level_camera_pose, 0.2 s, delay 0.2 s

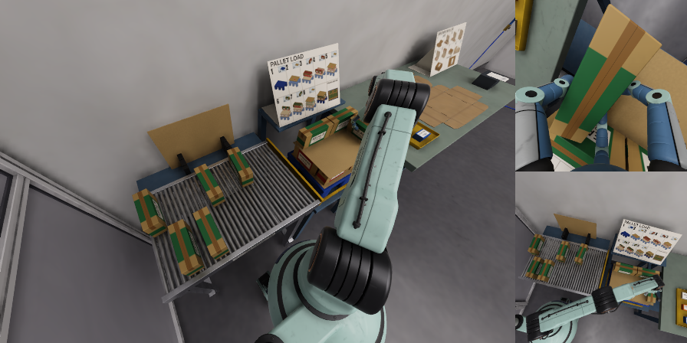R 533 611 689, 25 96 13, -81 28 -51, 61, tips 0 -51 147, 27 18 145, -27 18 145. Base. Head -31 55. Camera 748, 0 82 57, 100 0 0
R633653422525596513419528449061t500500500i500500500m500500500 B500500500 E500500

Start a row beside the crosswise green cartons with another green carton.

R633652422525596513419528449099t500487500i521510501m480510502
